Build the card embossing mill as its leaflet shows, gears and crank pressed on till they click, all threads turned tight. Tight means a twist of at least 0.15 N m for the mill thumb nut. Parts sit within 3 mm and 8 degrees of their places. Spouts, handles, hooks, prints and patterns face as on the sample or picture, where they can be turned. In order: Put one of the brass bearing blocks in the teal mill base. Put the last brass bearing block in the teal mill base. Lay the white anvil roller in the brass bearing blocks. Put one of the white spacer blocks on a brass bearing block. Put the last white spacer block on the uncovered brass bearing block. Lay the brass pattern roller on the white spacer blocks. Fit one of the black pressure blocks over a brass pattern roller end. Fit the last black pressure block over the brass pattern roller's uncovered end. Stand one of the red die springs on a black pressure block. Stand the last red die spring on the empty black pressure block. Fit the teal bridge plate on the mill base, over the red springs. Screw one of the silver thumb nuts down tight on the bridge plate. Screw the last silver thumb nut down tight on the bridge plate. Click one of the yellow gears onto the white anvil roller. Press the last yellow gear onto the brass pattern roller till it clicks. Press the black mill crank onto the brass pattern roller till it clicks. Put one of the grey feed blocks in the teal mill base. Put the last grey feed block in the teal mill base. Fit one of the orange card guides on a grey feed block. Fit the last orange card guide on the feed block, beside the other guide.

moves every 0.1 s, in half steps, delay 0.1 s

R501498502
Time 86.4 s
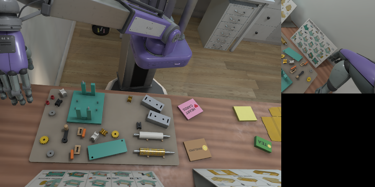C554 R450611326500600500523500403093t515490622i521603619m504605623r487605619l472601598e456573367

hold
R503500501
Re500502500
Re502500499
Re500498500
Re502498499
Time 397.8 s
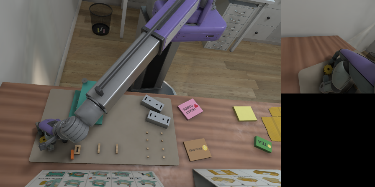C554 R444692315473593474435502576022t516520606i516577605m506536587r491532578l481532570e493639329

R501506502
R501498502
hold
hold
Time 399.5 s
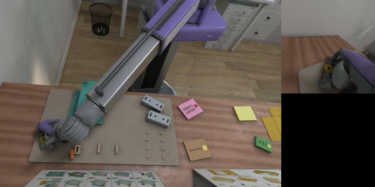C554 R444692315473593475435502576010t517527604i517568606m506536587r491532578l481532570e493639329

Rt501509496i502490495m500498496r500499496l502499496
Ri502490495m500498496
Rt501507498i501493498m500498496r500499496l502500496
Rt501506499i501495499m500498496r500499496l502500496
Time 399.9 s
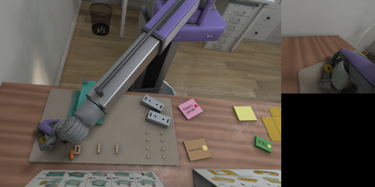C554 R444692315473593475435502576008t517527604i518565604m506534583r491531575l483531567e493639329

Rt501506498m500498496r500499496
Rm500499496r500499496l501499496
Rm500499496r500499496l500499496
R502490504497500499500t500505498m500499496r500499496
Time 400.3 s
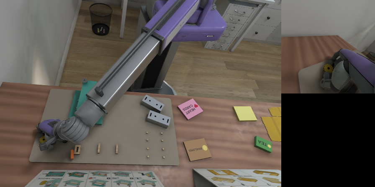C554 R444692315473593474435502576007t518528604i518567605m506532579r491530572l484531562e493639329

R504470509495504498500m500499496r500499496l500500497
R510448522488508493500m500499496r500499496
R519426540478516486500
R525412557468524480500m500500497r500500496l500500499
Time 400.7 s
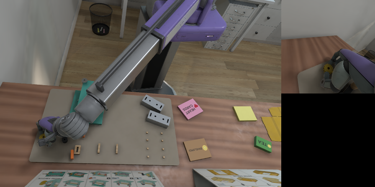C554 R446685318475592470438509578006t518528604i518567605m507531574r492528567l483531558e493629335

R529404566462528476500i500493497
R533406569458528473500t500507497i501492496m500501498
R535410572457530470500t500508496i501491495r500501497
R536418574458532467500t501509496i502490495m500501499
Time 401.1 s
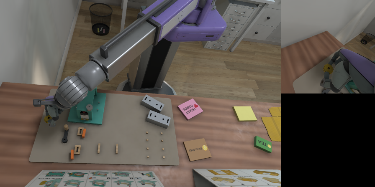C554 R452665330482584449458540582006t518528604i518566605m507532571r492528565l483531557e492608356

R536430576459532466500t501511495i502489495
R536442576459530466500t501512495i502488495
R536456576460530464500
R536470576459530462500
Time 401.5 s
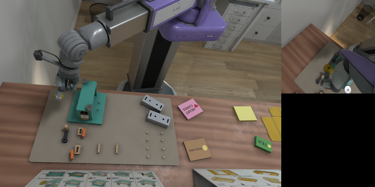C554 R459653343486572432485566573006t518528604i518566605m507532570r492529564l483531556e492598374

R536482574461530461500t501512494
R536494574465530459500
R536508571466530457500
R536518569468528456500
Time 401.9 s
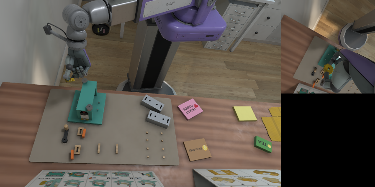C554 R467648360487553416524584549006t517528605i518566605m507532570r492529564l483531556e492598404

R534528566469528455500
R534536561473528453500
R532544558474530450500t501511495i502489495m500500499
R531548556477528451500t501512494i502488494
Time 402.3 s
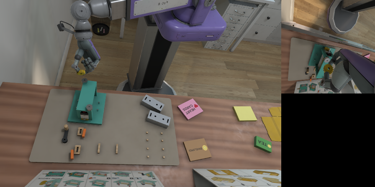C554 R474654373483539409559578522006t517528605i518566605m507532570r492529564l483531556e492609423

R531556556477528451500t501511495i502489495
R528566549478524455500t501512494i502488494
R520580533486518467500
R510578511493510481500
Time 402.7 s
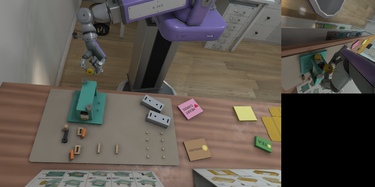C554 R479664382477531408582558499006t518528605i518566605m507532569r492529564l483531556e493623434

R504550485
R502522472
R501506479t501511494i502489495
Rt500507496i501493497
